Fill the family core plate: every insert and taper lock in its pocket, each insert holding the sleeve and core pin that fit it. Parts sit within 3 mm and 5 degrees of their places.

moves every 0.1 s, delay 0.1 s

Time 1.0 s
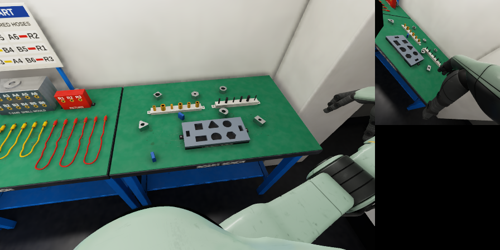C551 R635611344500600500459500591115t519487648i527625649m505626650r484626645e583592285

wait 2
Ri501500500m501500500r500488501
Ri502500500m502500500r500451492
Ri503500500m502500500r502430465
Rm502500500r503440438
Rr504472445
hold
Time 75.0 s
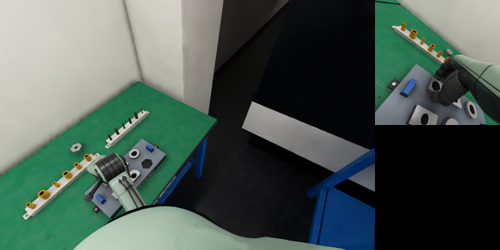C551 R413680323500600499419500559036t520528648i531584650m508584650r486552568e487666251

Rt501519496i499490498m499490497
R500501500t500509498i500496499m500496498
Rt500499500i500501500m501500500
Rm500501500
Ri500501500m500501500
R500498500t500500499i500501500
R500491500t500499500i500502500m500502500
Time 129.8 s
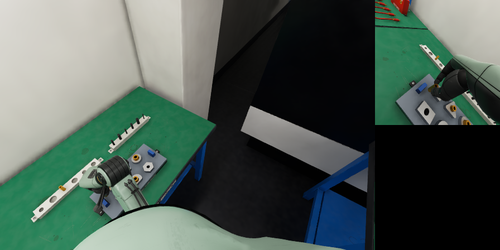C551 R417675309499600500404499528003t519540649i521571651m508553580r487550571e490666248

R525505504
R514505503
hold
hold
R500500500
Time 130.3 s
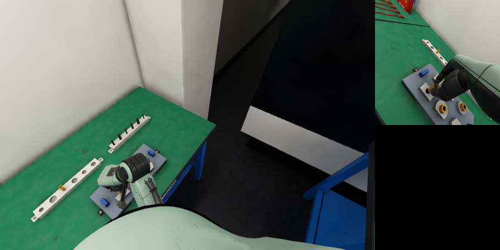C551 R430677311499600500403499526003t519540649i521571651m508553580r487550571e494666244

hold
R500501500499500499500
R499504501499500498500
R499506501499500498500t502507498
R500507500
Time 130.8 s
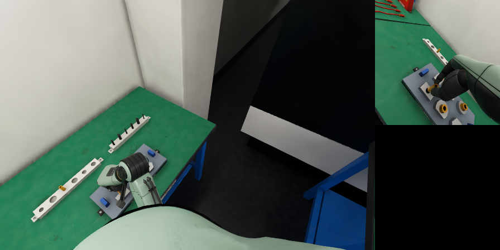C551 R429678311501600499403501526003t519540649i521571651m508553580r487550571e493666245

R500505500
hold
hold
R500500500
R500501500
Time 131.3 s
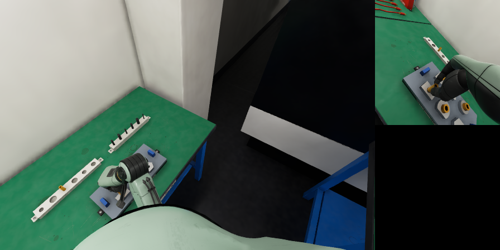C551 R429680311502600499403502526003t520540649i521571651m508553580r487550571e493666244

R500502500
R500503500
R500504500
R500505500
R500507500
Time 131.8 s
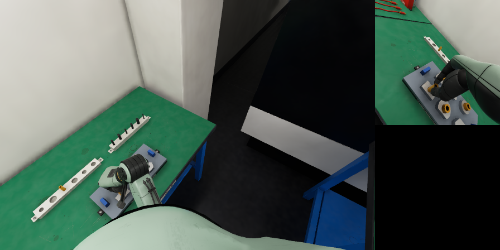C551 R429681311502600499403502526003t520540649i521571651m508553580r487550571e494666243

R500509500
R500510500
R500510500
R500507500
R501504500
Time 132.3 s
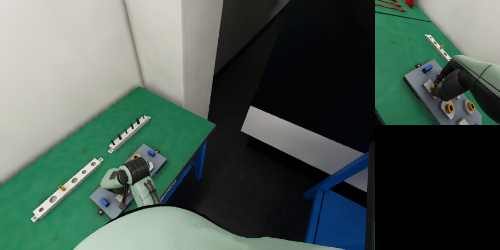C551 R429686311502600499403502526003t520540649i521571651m508553580r487550571e495667241

hold
hold
hold
R500500500t500503499i501497499
Rt499500500i500499500
Rt500499500i500501500
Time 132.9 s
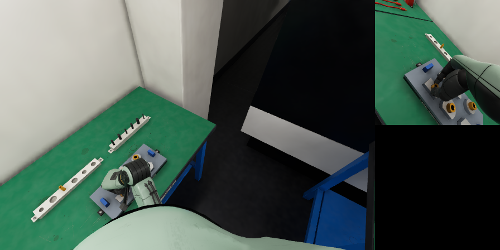C551 R430687311502600499403502526003t520540649i521571651m508553580r487550571e495667241

R500500500
Rt501499500i500501500
R500499500i500501500
R499492500t500495500i499505500m500500501
R497484500t499495499i499506499m500500503r500499504
